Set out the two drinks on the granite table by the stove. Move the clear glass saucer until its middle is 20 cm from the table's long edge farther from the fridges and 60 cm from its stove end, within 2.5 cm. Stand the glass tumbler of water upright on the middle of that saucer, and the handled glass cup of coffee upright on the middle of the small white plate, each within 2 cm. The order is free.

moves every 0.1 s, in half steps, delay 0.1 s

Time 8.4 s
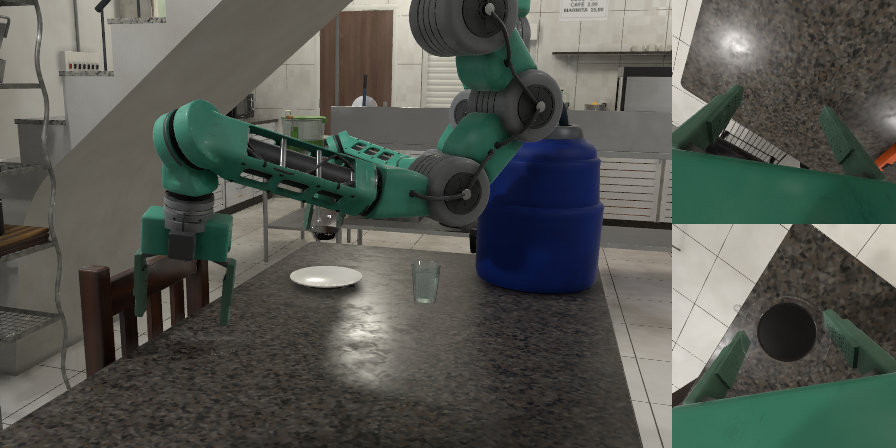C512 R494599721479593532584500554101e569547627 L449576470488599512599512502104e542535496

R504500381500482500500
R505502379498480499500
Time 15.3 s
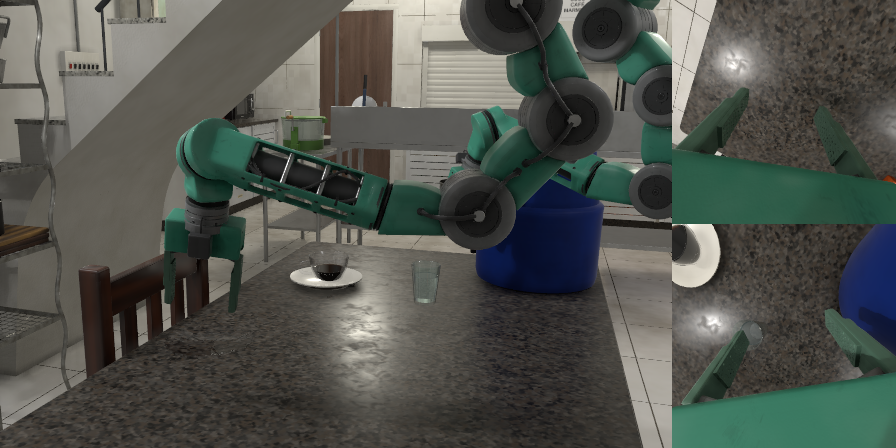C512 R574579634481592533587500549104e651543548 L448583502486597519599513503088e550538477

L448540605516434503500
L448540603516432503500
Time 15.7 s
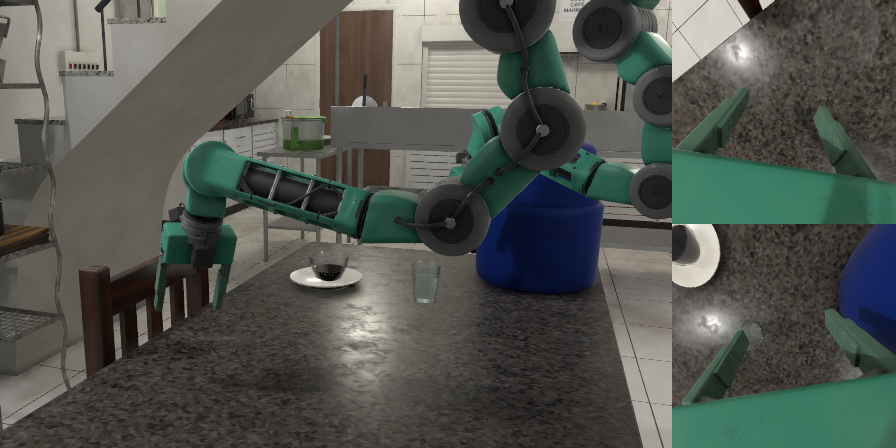C512 R574579634481592533587500549104e651543548 L437592525475595519584511552088e542542482

L451540602515434505500
L448540603514434503500
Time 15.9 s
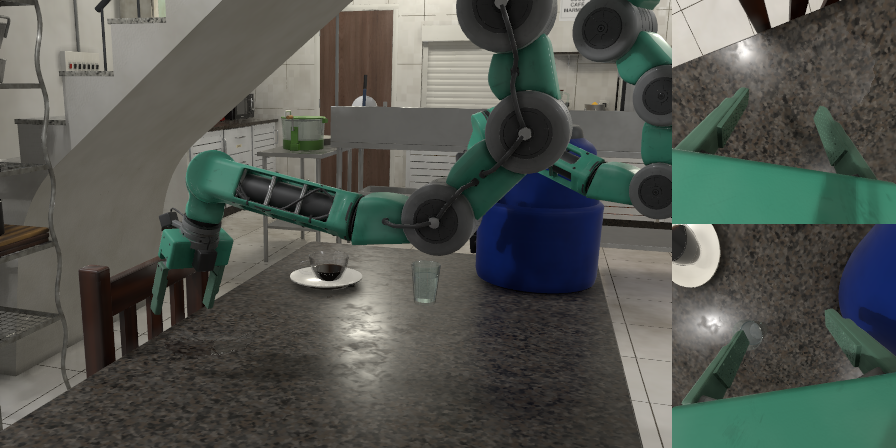C512 R574579634481592533587500549104e651543548 L434595532471594518574510566088e540542483

L448542603514434503500
L450538599513438504500
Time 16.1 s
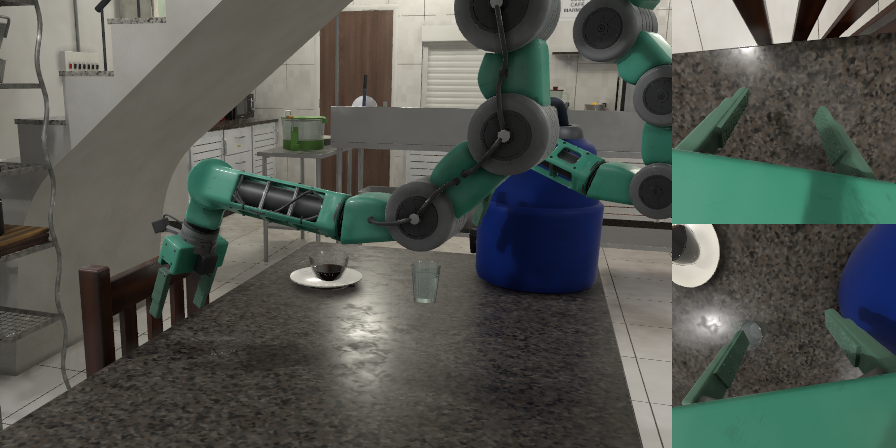C512 R574579634481592533587500549104e651543548 L429599543467593515557507582088e535542488

L457536589513444504500
L466526569509458503500
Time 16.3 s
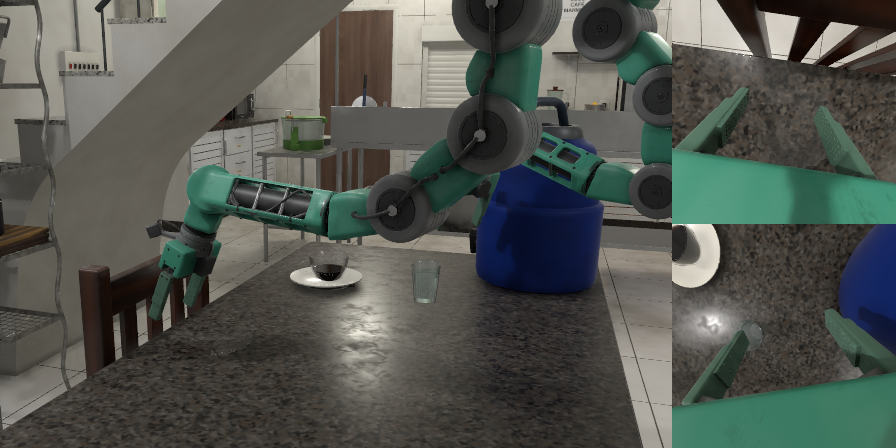C512 R574579634481592533587500549104e651543548 L423604555463592511535503594088e526539496

L479516544506474502500
L489508520504488501500
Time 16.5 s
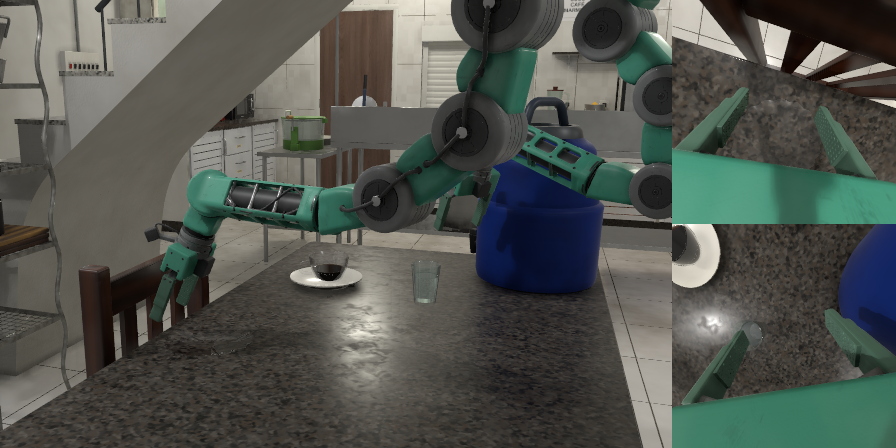C512 R574579634481592533587500549104e651543548 L420606560461592509525501597088e523537500

hold
L500502500
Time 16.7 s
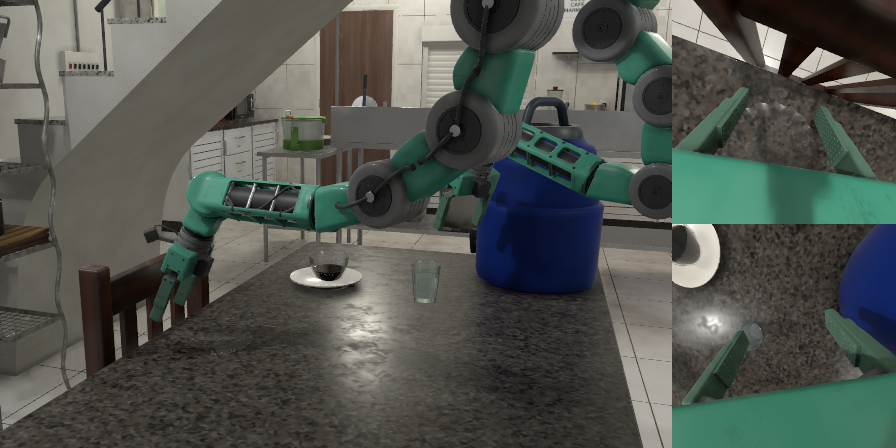C512 R574579634481592533587500549104e651543548 L420606560461592509523500597088e522537501

hold
hold
hold
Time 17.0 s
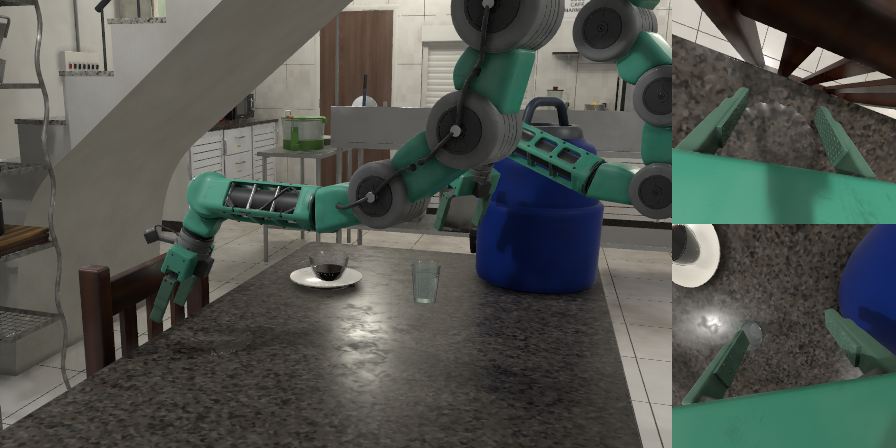C512 R574579634481592533587500549104e651543548 L420606560461591510523500597088e522537501

L498508499
L496520501
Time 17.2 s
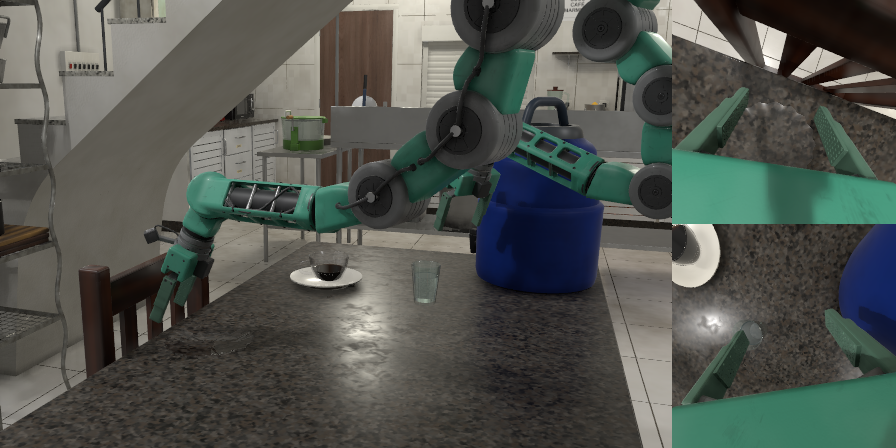C512 R574579634481592533587500549104e651543548 L420607560461591510523500597088e522537501

L496538501
L496550501
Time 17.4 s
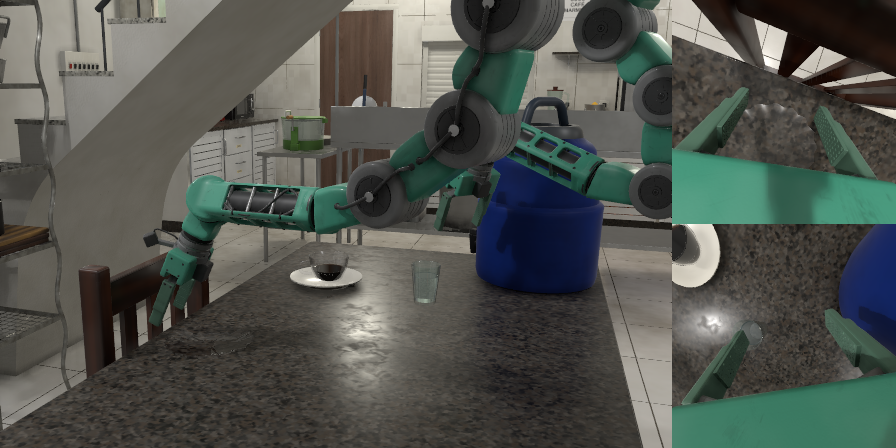C512 R574579634481592533587500549104e651543548 L419610561461591510523500597088e521537501

L498552499
L501542498500498500500
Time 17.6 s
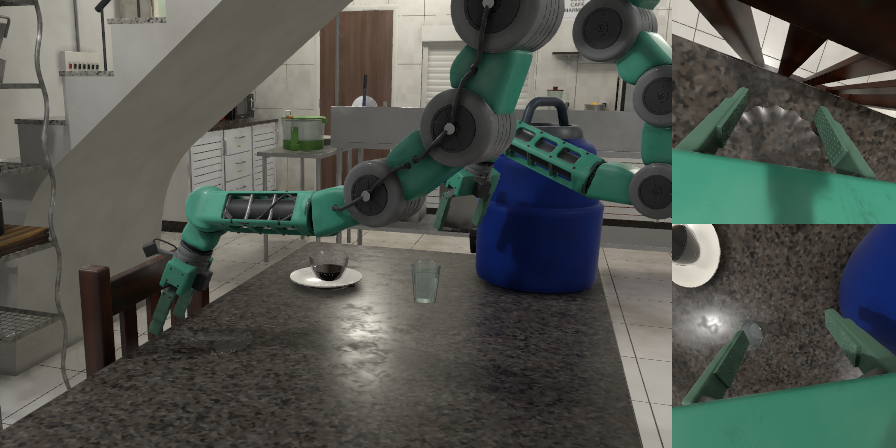C512 R574579634481592533587500549104e651543548 L419614560461592510523500597088e521537502

L512524496
L527512494
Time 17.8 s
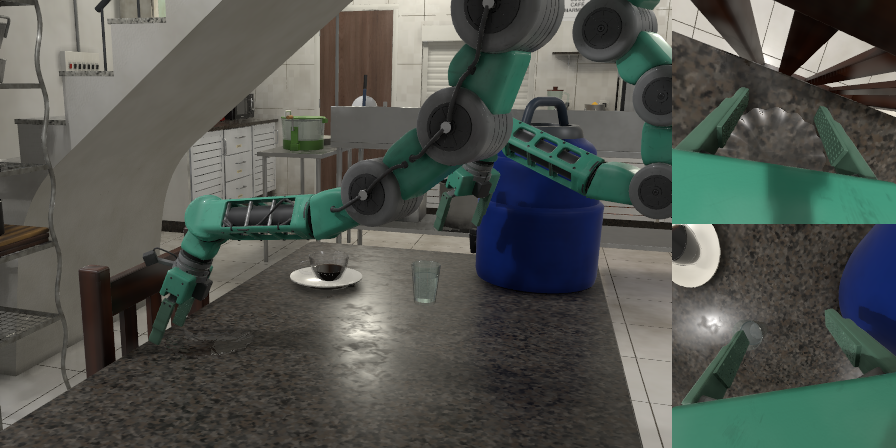C512 R574579634481592533587500549104e651543548 L420619560461592509523500597088e520537502

L541502491
L553502488
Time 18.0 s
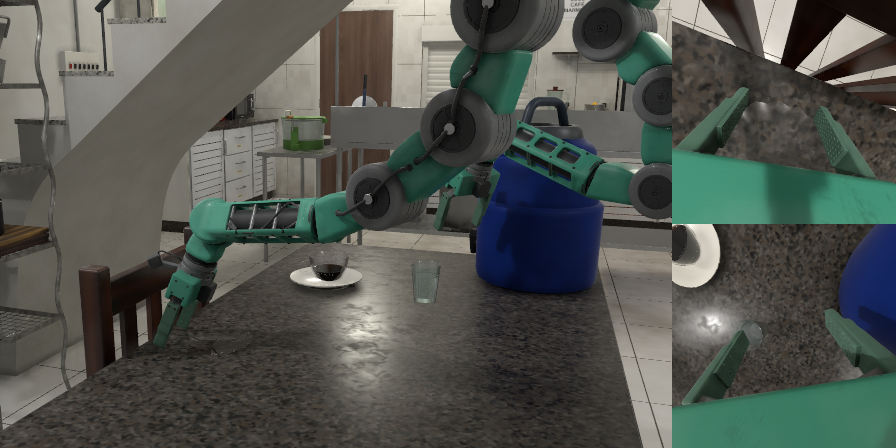C512 R574579634481593533587500549104e651543548 L424619559461591509523500597088e524539500

L569502483
L587504481499500497500
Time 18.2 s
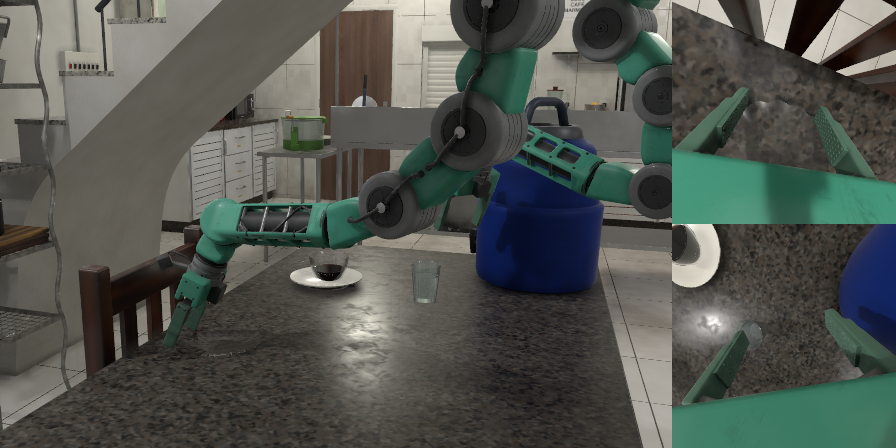C512 R574579634481593533587500549104e651543548 L430619558460591509523500597088e530542497

L603504476
L612504474499500496500
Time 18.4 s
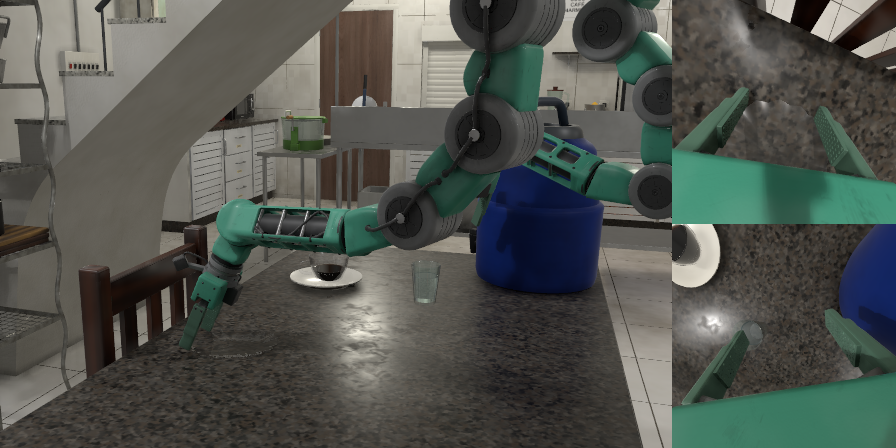C512 R574579634481593533587500549104e651543548 L439619556461592509523500597088e537545492

L616504474499500496500
L616502474497500495500
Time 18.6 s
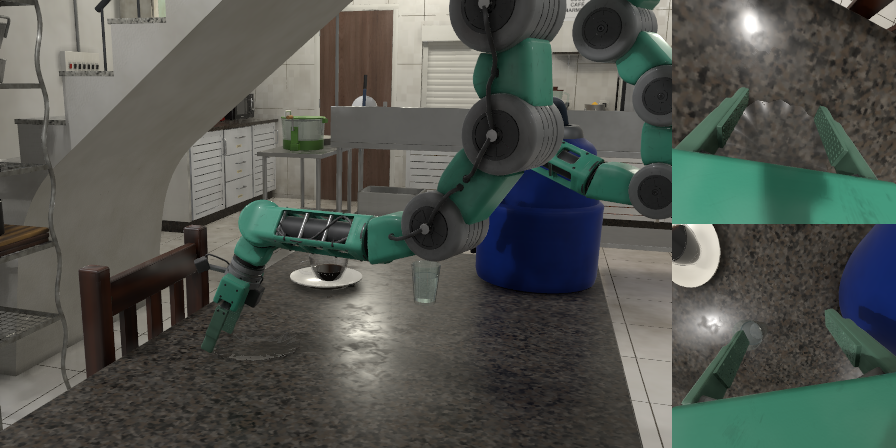C512 R574579634481593533587500549104e651543548 L451619553462592509523500597088e546547486

L615502473
L615502473499500496500
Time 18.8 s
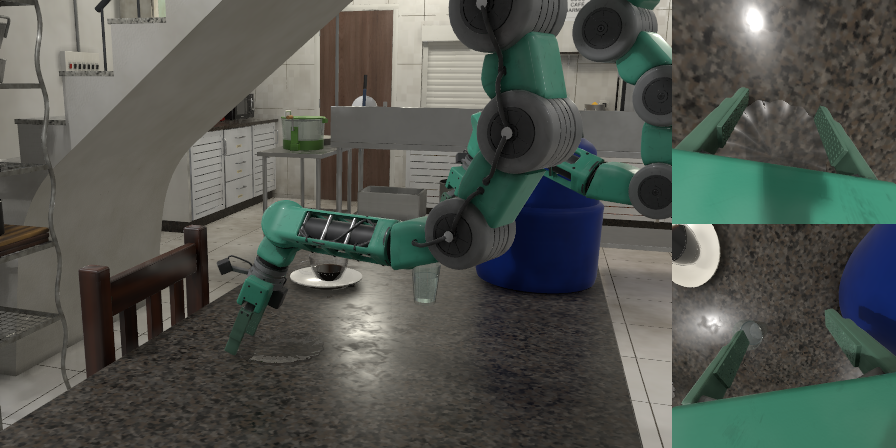C512 R574579634481593533587500549104e651543548 L459619551463592508523500597088e550547483

L616504474499500496500
L616504474499500496500
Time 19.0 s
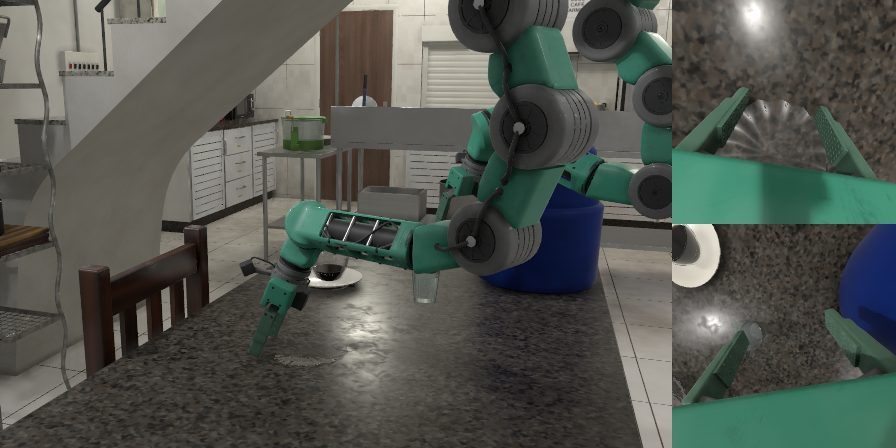C512 R574579634481593533587500549104e651543548 L470619548464593508523500597088e557548477

L616502474499500496500
L614502475499500496500
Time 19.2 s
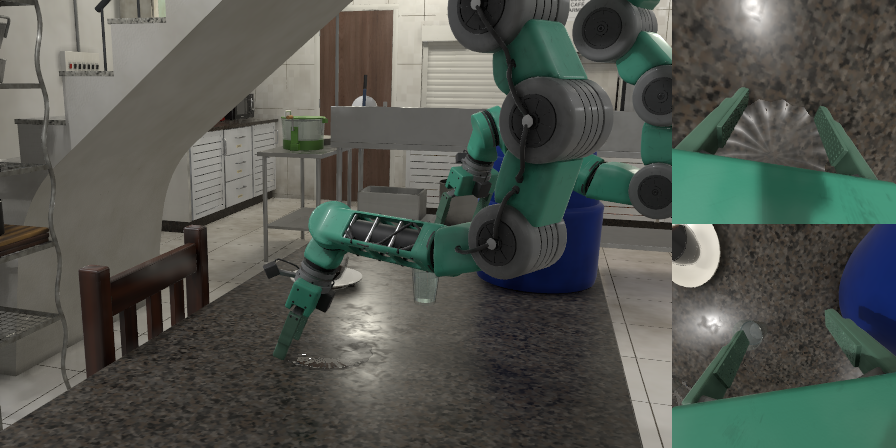C512 R574579634481593533587500549104e651543548 L482619545464593508523500597088e563547470

L614502475499500496500
L614502475
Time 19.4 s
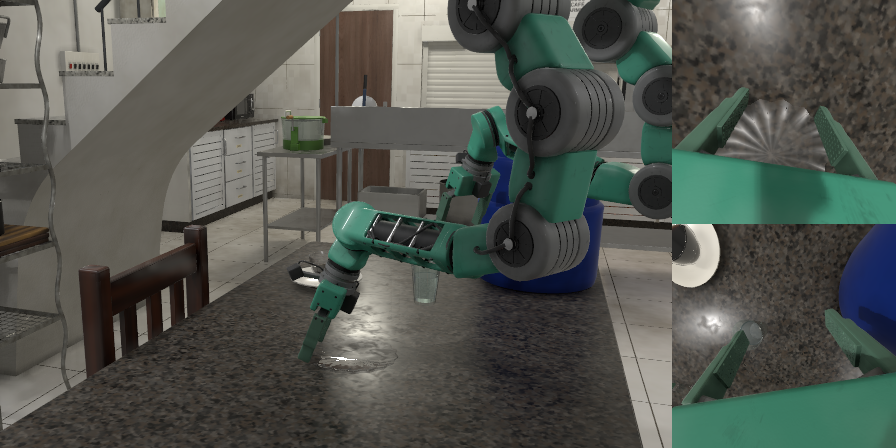C512 R574579634481593533587500549104e651543548 L496619542466594508523500597088e569545459

L615502473499500496500
L615502473
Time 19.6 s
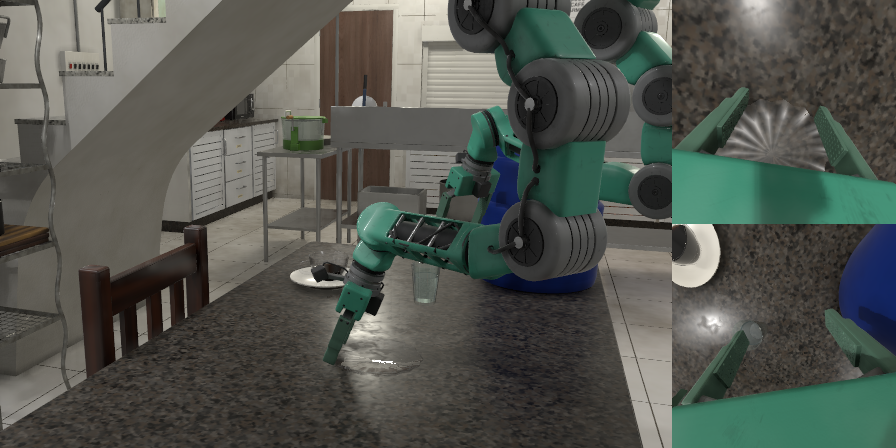C512 R574579634481593533587500549104e651543548 L505619540466594508523500597088e569543455

L612502474499500496500
L614502475499500496500
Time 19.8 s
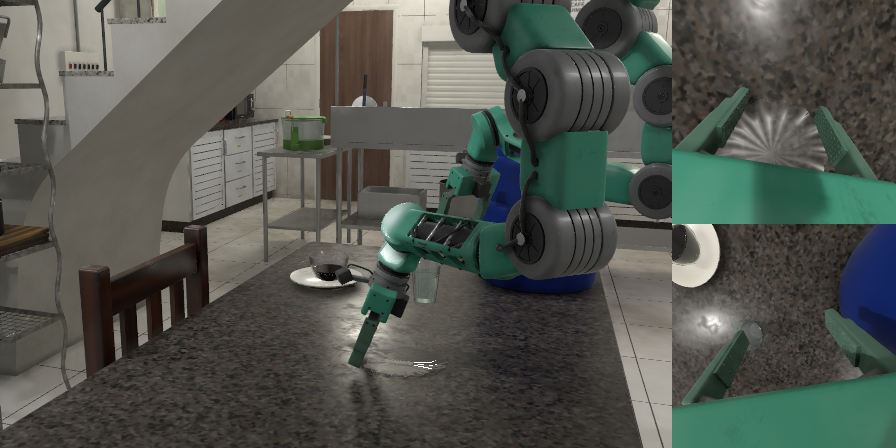C512 R574579634481593533587500549104e651543548 L516619537467594508523500597088e569541447

L614502475497500495500
L614502475497502495500
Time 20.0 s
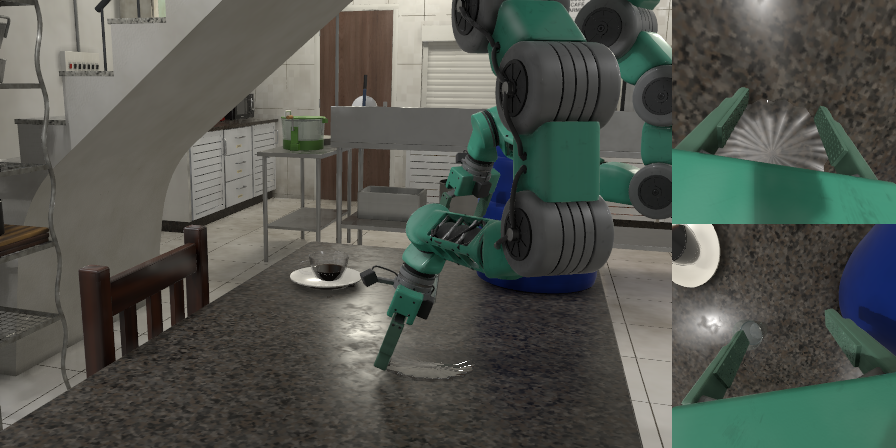C512 R574579634481593533587500549104e651543548 L527619535468594508522500597088e565539441

L614504475
L610502476499500496500
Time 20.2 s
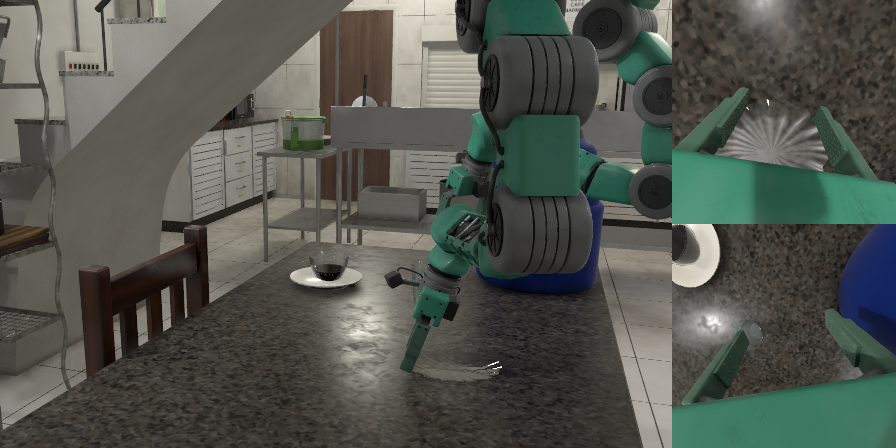C512 R574579634481593533587500549104e651543548 L538619532469595507523500597088e559537436

L593502481499500496500
L575502485
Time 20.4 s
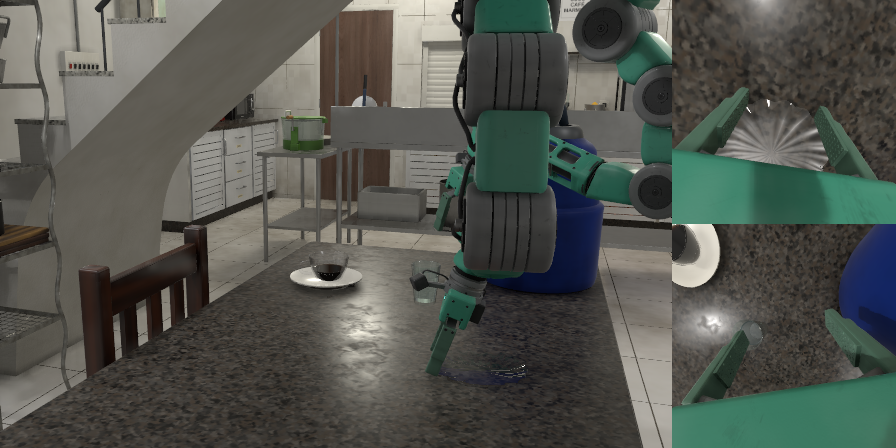C512 R574579634481593533587500549104e651543548 L548619529469595507523500597088e550536435

L552502490499500496500
L534502494
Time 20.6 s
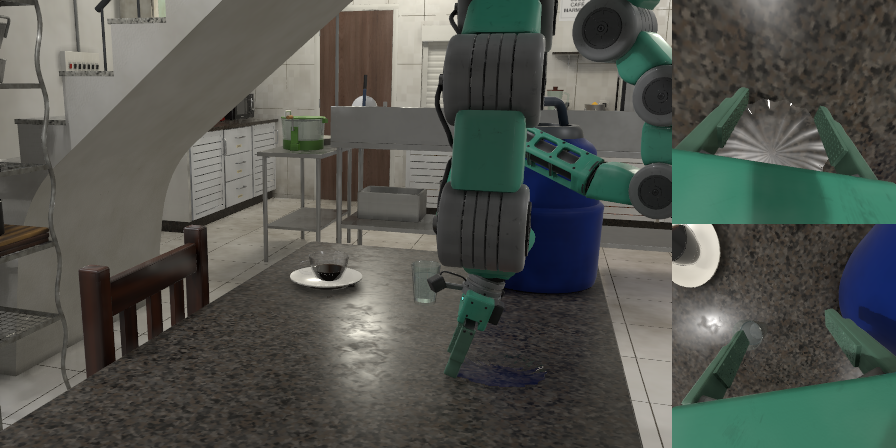C512 R574579634481592533587500549104e651543548 L556619528470595507523500597088e542536437

L518500498
hold
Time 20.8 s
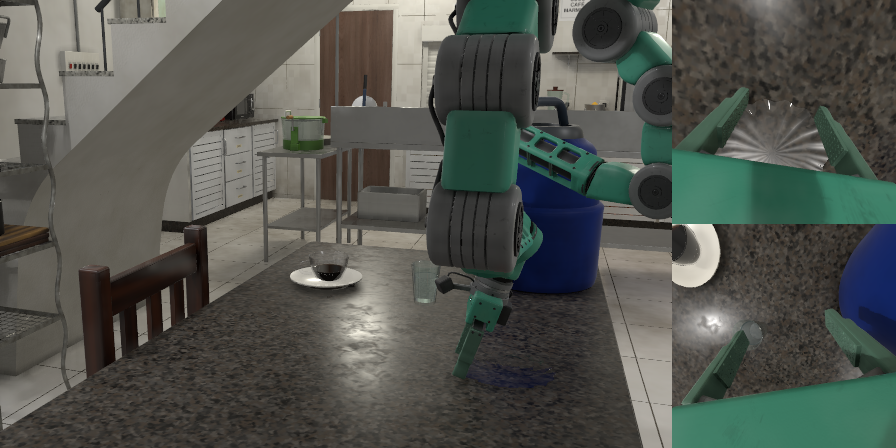C512 R574579634481592533587500549104e651543548 L558619527471595507523500597088e541536438

hold
hold
hold
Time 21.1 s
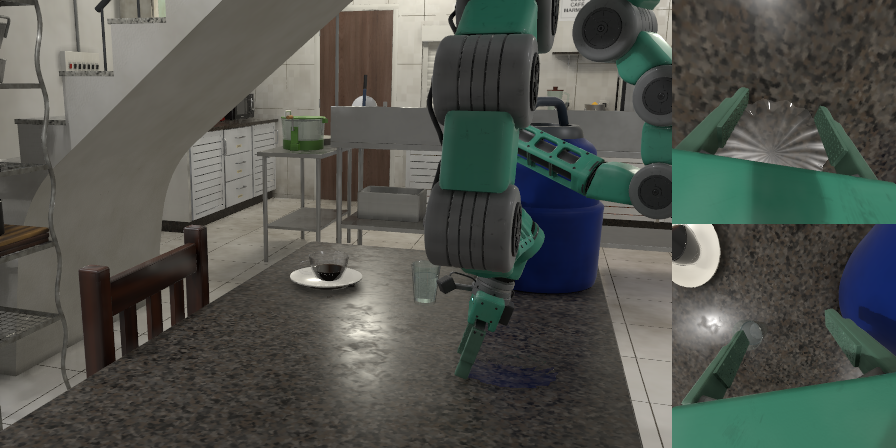C512 R574579634481592533587500549104e651543548 L558619527471596507523500597088e541536438

R492504491500494500480 L491492503
R483510482499486497500 L482482504
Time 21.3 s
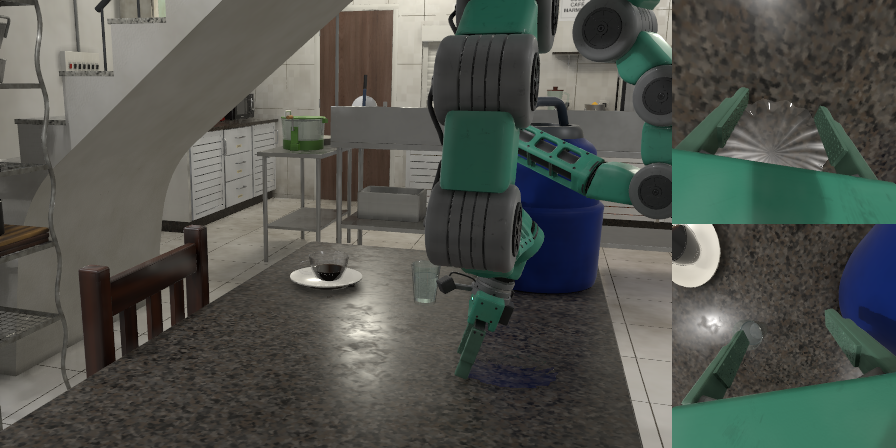C512 R574579634481592533587500550104e651543548 L558619527471596507523500597088e541536438

R470522464497472497500e503498505 L472460507500504500500e520500479
R457530452495460496500e508500513 L461442508500508500500e527500471
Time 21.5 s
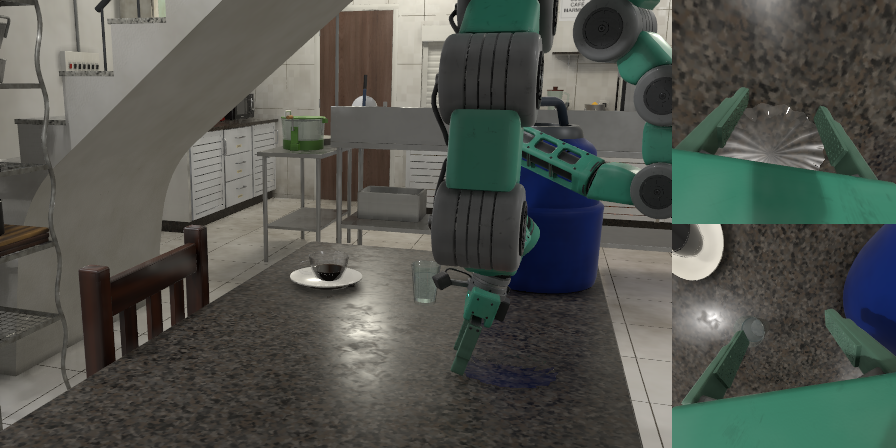C512 R572580631480593531584500555104e652543549 L556617528471596507523500597088e542536437

R450536441494452494500e506504519 L444432502500512500500
R450534441494452494500 L425434492499514502500
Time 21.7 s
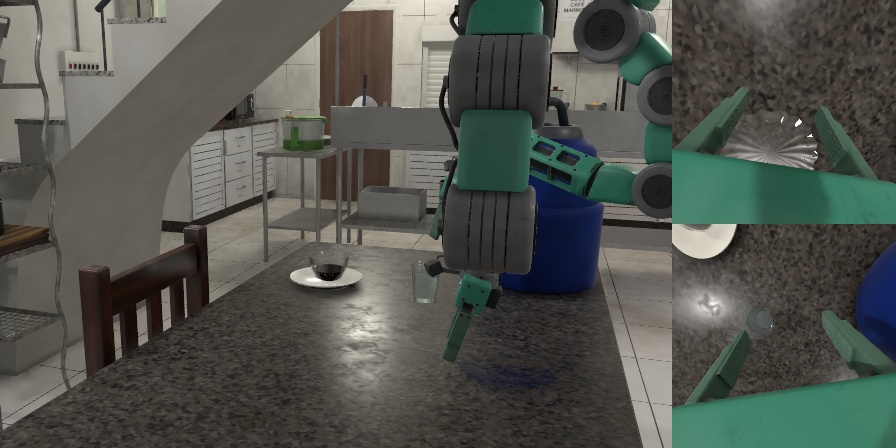C512 R567583626477594526575500567092e653543550 L552611529472596508526500596088e545536434

R459526452495464496500 L403444480499516502500
R474518470496478499500 L391456472501518503500
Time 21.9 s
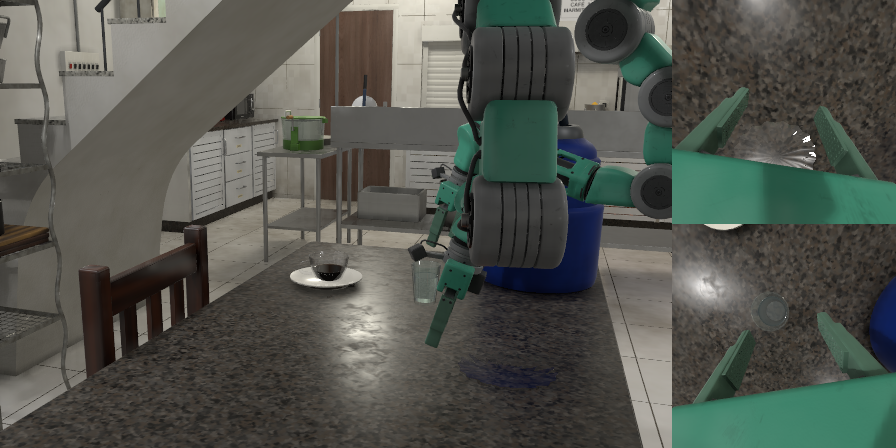C512 R561587620475595520561499579084e653543553 L541603527472596509533500594088e555532427

R490508486498488499500 L389462467501518503500
R497504495 L389462467501518503500
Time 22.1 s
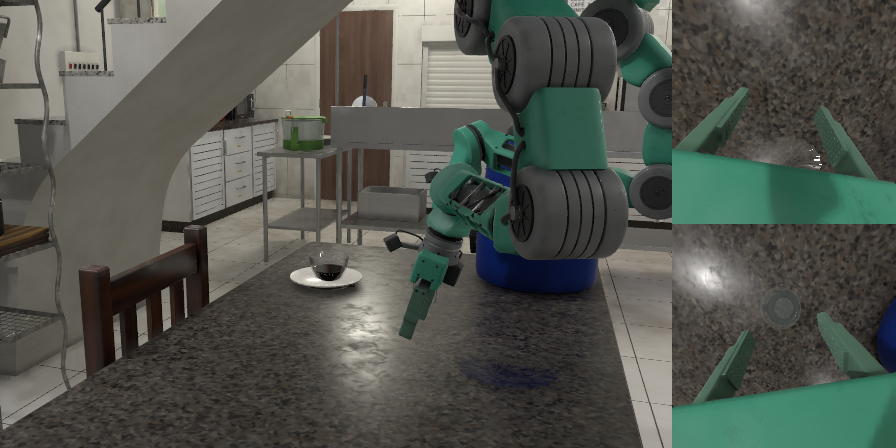C512 R560588618475595518557500582084e653544554 L530599524473596512539500592088e570528425

L388462469501516503500
L388464469501516503500
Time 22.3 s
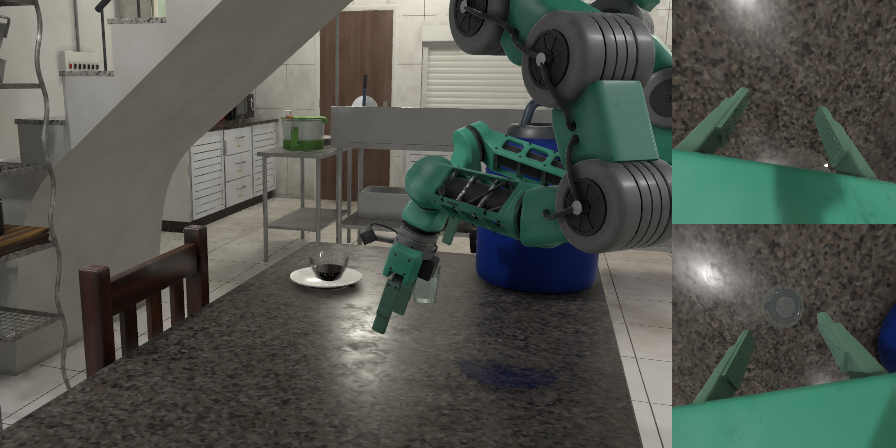C512 R560588618475595518557500582084e653544554 L519595521474596514544499590088e584528431

L396466469499516502500
L406470472499514502500
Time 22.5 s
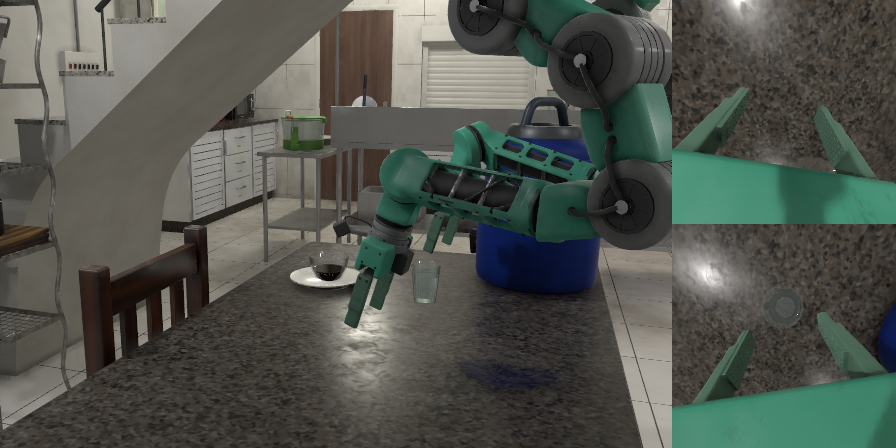C512 R560588618475595518557500582084e653544553 L509592518474595515549499587088e592530442

L427476480499510502500
L452486486499506502500
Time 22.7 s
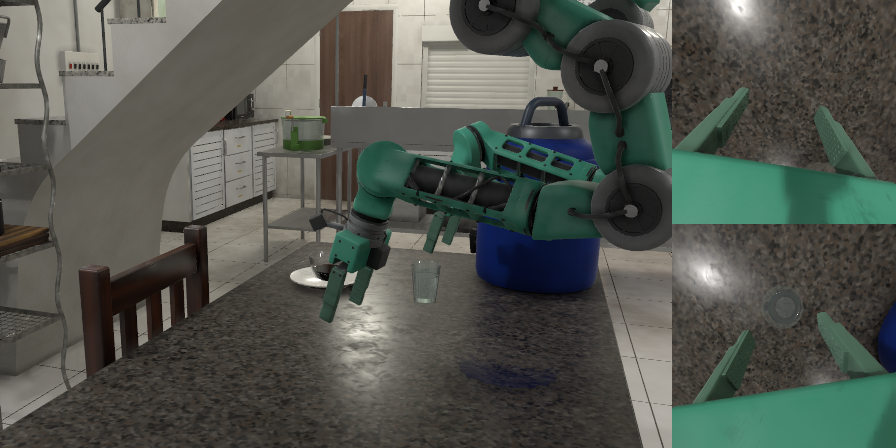C512 R560588618475595518557500582084e653544553 L502590516475595516552499585088e594531447

L477492492499504502500
L493498496
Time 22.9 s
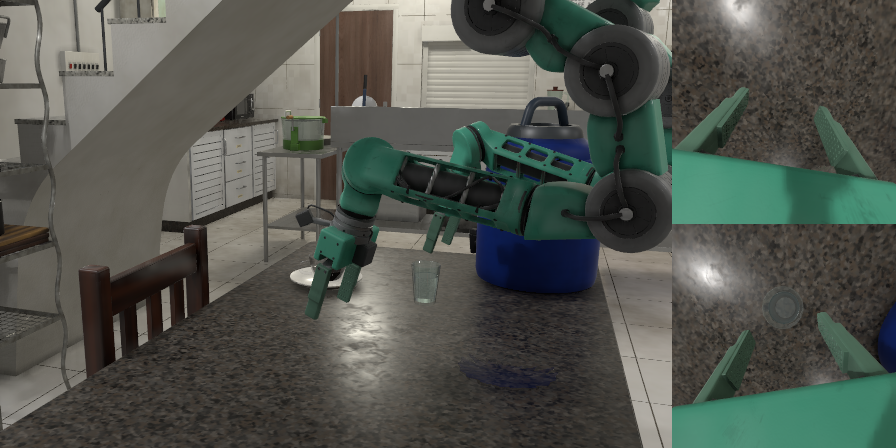C512 R560588618475595518557500582084e653544553 L498588515475595517554500584088e594533453

hold
hold
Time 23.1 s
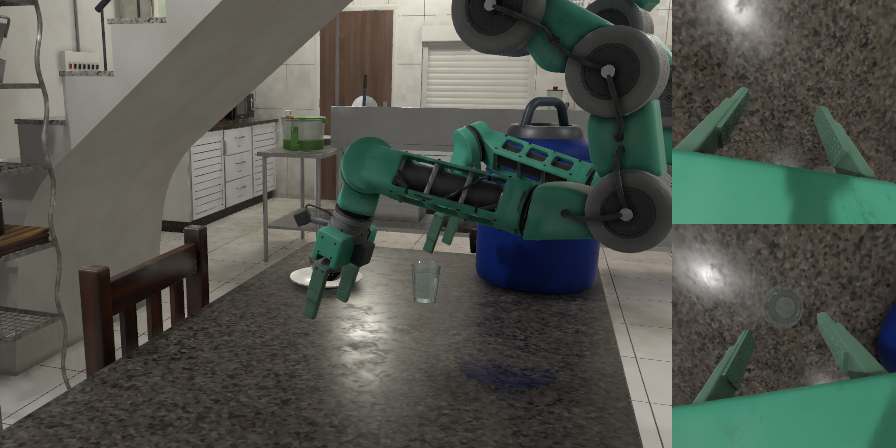C512 R560588618475595518557500582084e653544553 L498588515474595517554500584088e594533453

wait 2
R495510503
R490522505
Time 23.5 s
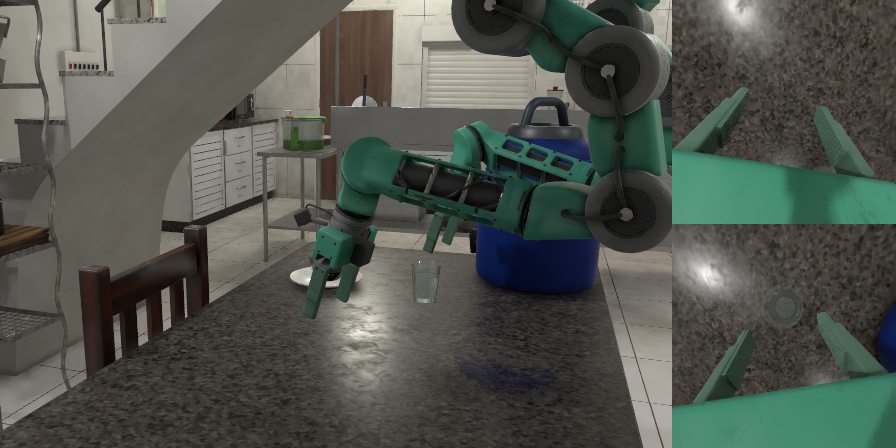C512 R560589618475595518557500582084e652544554 L498588515474595517554500584088e594533453

R482542511
R475556517
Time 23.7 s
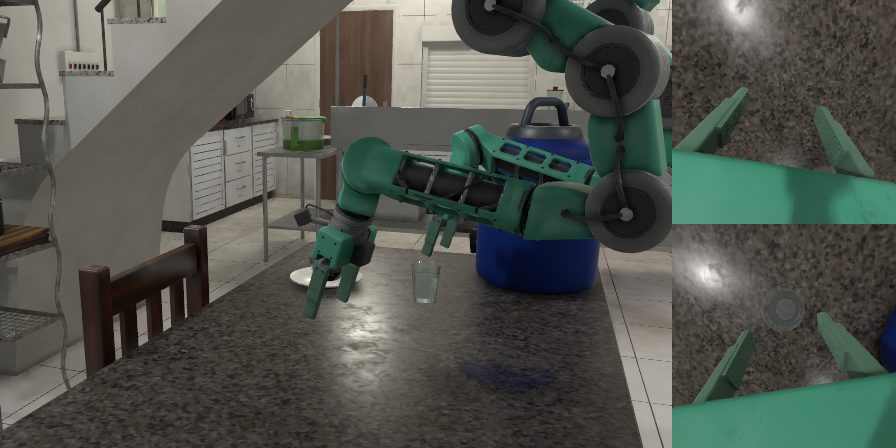C512 R559591619475595518557500582084e652544554 L498588515474595517554500584088e594533453

R475560517
R478554516
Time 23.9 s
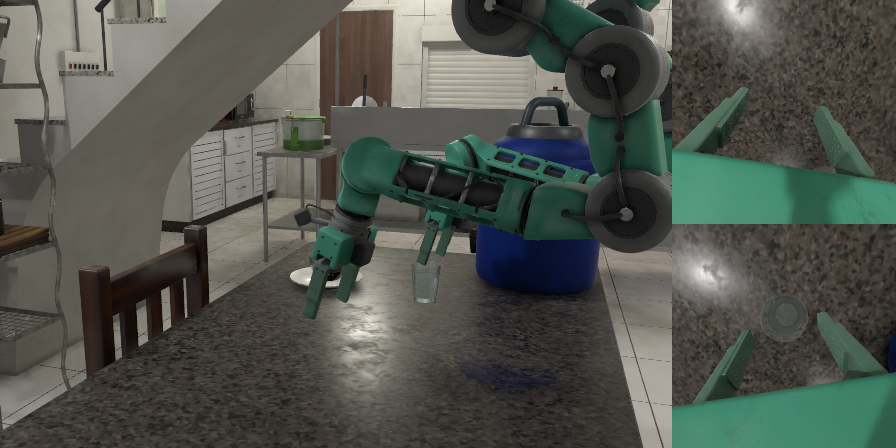C512 R555599621475595517557500582084e649546556 L498588515474595517554500584088e594533453

R484544511499502502500
R489536509 L500500500
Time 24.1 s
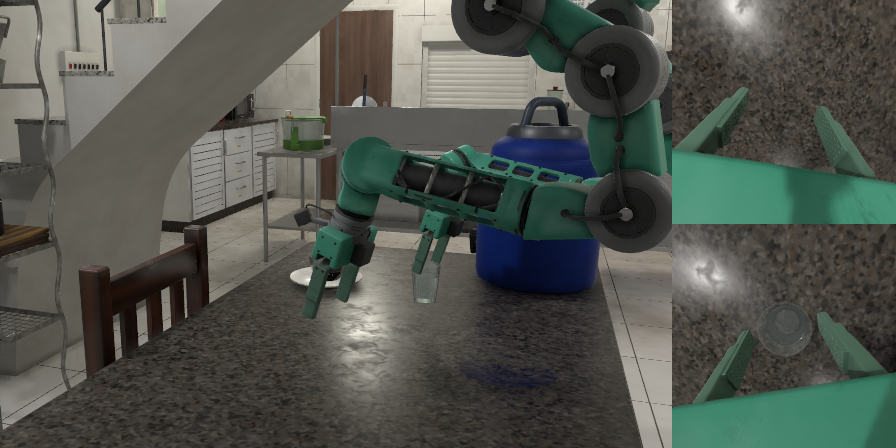C512 R554602622475595517557500582084e648547557 L498588515474595517554500584088e594533453

R491528508
R492522506
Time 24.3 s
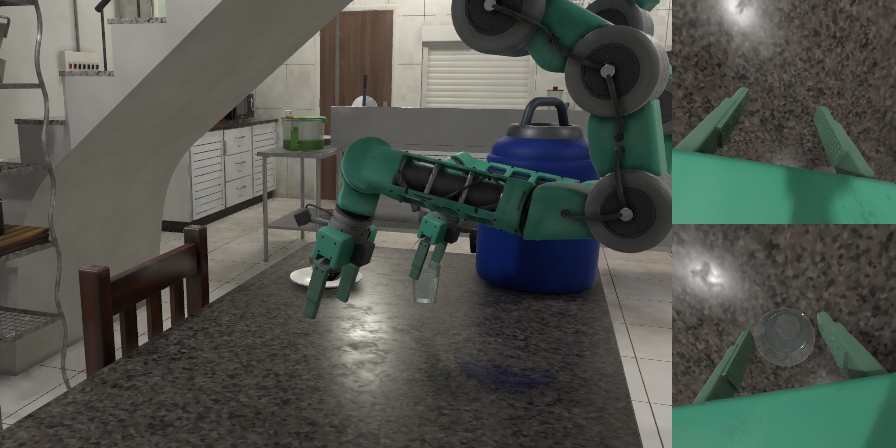C512 R553606623475595517558501582084e647547557 L498588515474595517554500584088e594533453

R494514504
hold
